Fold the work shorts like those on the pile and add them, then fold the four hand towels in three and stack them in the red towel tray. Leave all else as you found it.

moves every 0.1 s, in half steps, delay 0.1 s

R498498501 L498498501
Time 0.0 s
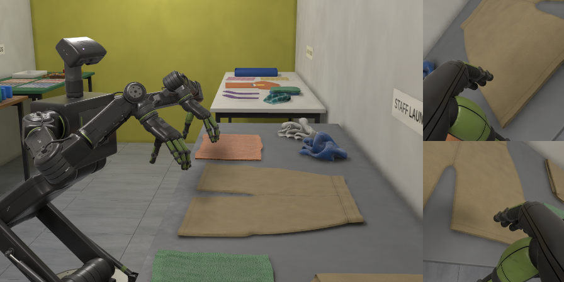C514 R470603606499600500591501459096t515488623i521606624m504606625r487607622l472604602e393595582 L488604688499600500408499540096t515512623i521394624m504394625r487393622l472396602e478576772

R498494501 L498494501
R498482501e500484500 L498482501e500484500
R498464501e500468500 L498466501e500468500
R498450501e501456502 L498452501e500458500
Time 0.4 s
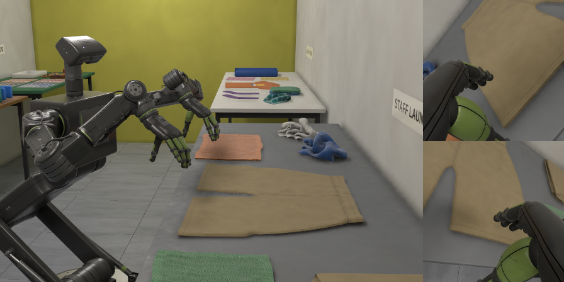C514 R470599606499600500591501459096t515488623i521606624m504606625r487607622l472604602e393591582 L489600688499600500408499540096t515512623i521394624m504394625r487393622l472396602e478572772

R498446501e504452502 L498446501e500454497
R498450501e501454502 L497450500e500454497
R498454501e500456500 L497452500e500456500
R498458501e500460500 L498458501e500460500
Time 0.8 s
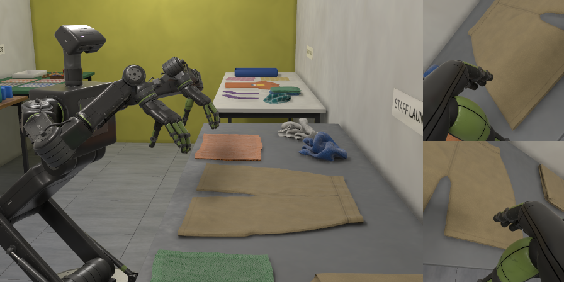C514 R470589606499600500591501459096t515488623i521606624m504606625r487607622l472604602e394581582 L488590688499600500408499540096t515512623i521394624m504394625r487393622l472396602e478562772

R498456501e500460500 L498458501e500460500
R498458501e500460500 L498458501e500460500
R498464501e500464500 L498462501e500464500
R498470501e497470500 L498470501e501468502
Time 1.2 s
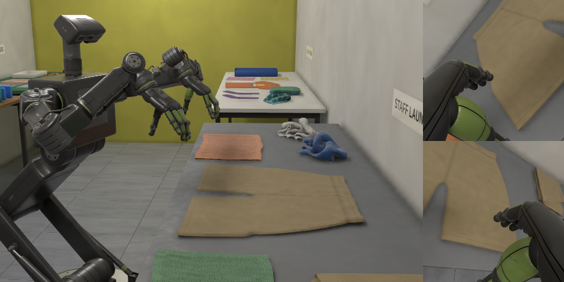C514 R470580606499600500591501459096t515488623i521606624m504606625r487607622l472604602e394573582 L489581688499600500408499540096t515512623i521394624m504394625r487393622l472396602e478553772

Re496482498 Le501480502
hold
hold
hold
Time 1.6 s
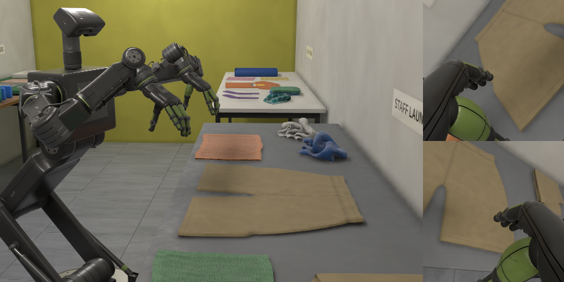C514 R470579606499600500591501459096t515488623i521606624m504606625r487607622l472604602e393570582 L489580688499600500408499540096t515512623i521394624m504394625r487393622l472396602e478551772

hold
hold
L498496501 B503498499
B509493498
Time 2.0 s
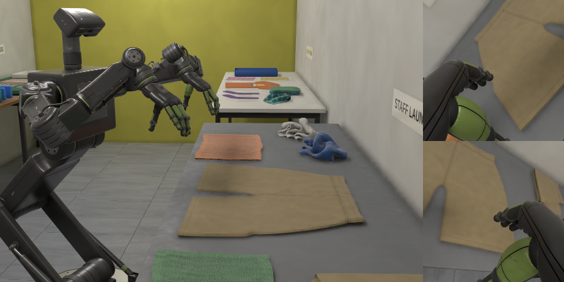C514 R470578606499600500591501459096t515488623i521606624m504606625r487607622l472604602e393570581 L489579688499600500408499540096t515512623i521394624m504394625r487393622l472396602e478551772

R499498498 B516488496
B522483494
B528478492
B534473490
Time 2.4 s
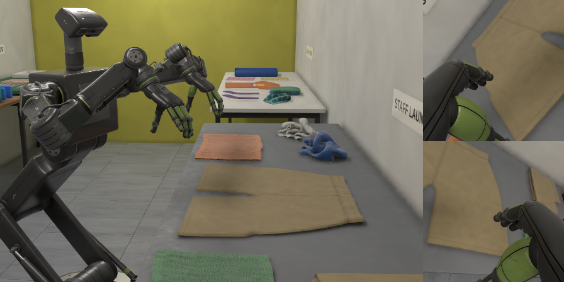C514 R474578594499600499591501458096t515488623i521606624m504606625r487607622l472604602e396570571 L494579676499600500409499542096t515512623i521394624m504394625r487393622l472396602e485551759

B539469489
B544466488
B548463487
B551460485
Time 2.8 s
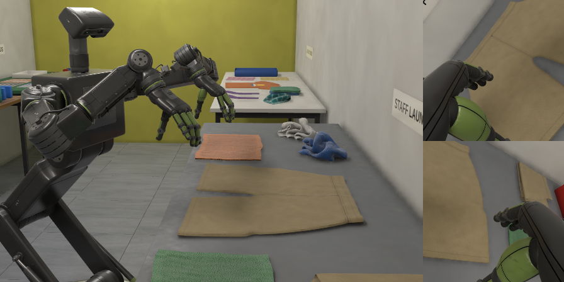C514 R480578569499600499589501454096t515488623i521606624m504606625r487607622l472604602e403570549 L504579650499600500411499545096t515512623i521394624m504394625r487393622l472396602e498551734

B552459485
B554457485
B555456485
B555457484
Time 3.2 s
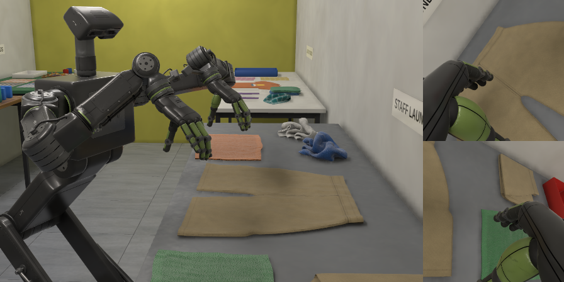C514 R488578537499600500587501450096t515488623i521606624m504606625r487607622l472604602e409570520 L515580617499600500413499549096t515512623i521394624m504394625r487393622l472396602e513551701

B554458484
B552459485
B550461487
B547464487
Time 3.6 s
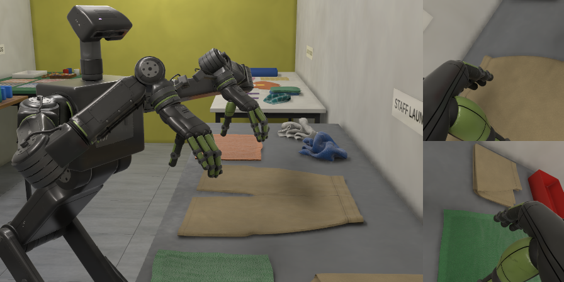C514 R493578506499600500585501447096t515488623i521606624m504606625r487607622l472604602e414570493 L524580585499600500415499553096t515512623i521394624m504394625r487393622l472396602e526551669

B542467488
B537471489
B532475491
B526480493
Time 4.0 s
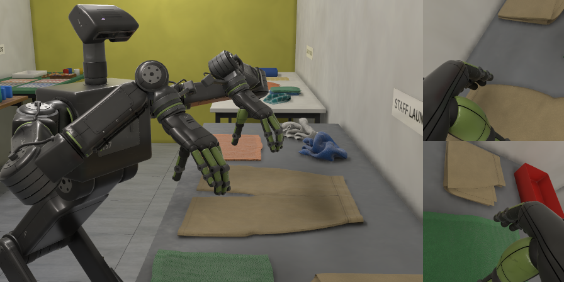C514 R496578482499600500583501444096t515488623i521606624m504606625r487607622l472604602e416570473 L530579560499600501417499556096t515512623i521394624m504394625r487393622l472396602e534551645

B520485495
B513490496
B507495498
hold
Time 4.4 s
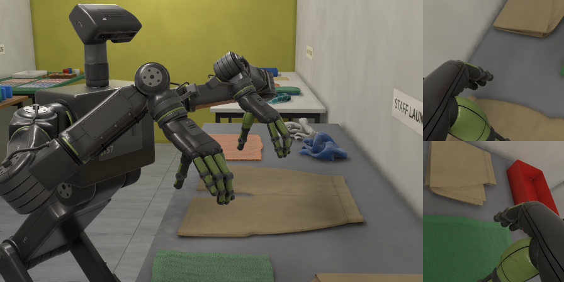C514 R497578474499600500582501443096t515488623i521606624m504606625r487607622l472604602e417570465 L532580551499600501418499557096t515512623i521394624m504394625r487393622l472396602e537551636

hold
hold
hold
hold
